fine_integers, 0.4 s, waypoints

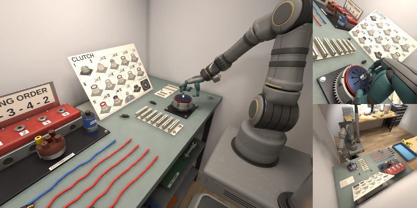R 388 -147 83, 6 16 -98, 95 30 11, 26, tips 13 13 91, 13 66 92, 5 37 61. Base. Camera 121 536 452, 48 -72 -51, -82 -57 3
38812,-14696,8274,-18203,-24925,-2644,2569,1327,1302,9081,1305,6593,9201,500,3671,6081,0,0,0

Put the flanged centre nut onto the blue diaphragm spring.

38471,-14844,8260,-18205,-24921,-2645,2619,1295,1317,9083,1291,6651,9202,501,3681,6209,3,-3,0
